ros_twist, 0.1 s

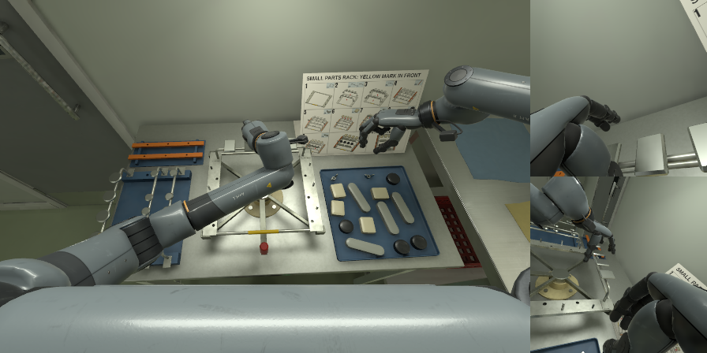R 520 -299 230, -14 22 -97, 58 81 10, 22, tips 17 27 124, 25 66 125, 6 66 124, -13 40 67. L 584 19 159, 24 5 -97, -86 -46 -23, 96, tips 17 13 122, 29 -106 124, 6 -107 125, -13 -40 67. Base. Head 0 60. Camera 117 0 753, 50 0 -87, 0 -100 0

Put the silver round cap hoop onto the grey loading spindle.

right_twist: {linear: {x: 0.000, y: 0.000, z: 0.000}, angular: {x: 0.00, y: 0.00, z: 0.00}}
right_gripper: {position: 0.022}
right_thumb: {thumb_x: 0.000, thumb_y: 0.000, thumb_z: 0.000}
right_index: {index_x: 0.000, index_y: 0.000, index_z: 0.000}
right_middle: {middle_x: 0.000, middle_y: 0.000, middle_z: 0.000}
right_ring: {ring_x: 0.000, ring_y: 0.000, ring_z: 0.000}
left_twist: {linear: {x: -0.004, y: -0.001, z: 0.049}, angular: {x: 0.00, y: 0.00, z: 0.00}}
left_gripper: {position: 0.096}
left_thumb: {thumb_x: 0.000, thumb_y: -0.062, thumb_z: 0.008}
left_index: {index_x: -0.004, index_y: 0.047, index_z: 0.004}
left_middle: {middle_x: 0.000, middle_y: 0.037, middle_z: 0.000}
left_ring: {ring_x: 0.000, ring_y: 0.000, ring_z: 0.000}
cmd_vel: {linear: {x: 0.000, y: 0.000}, angular: {z: 0.00}}
head: {pan: 0.00, tilt: 0.00}
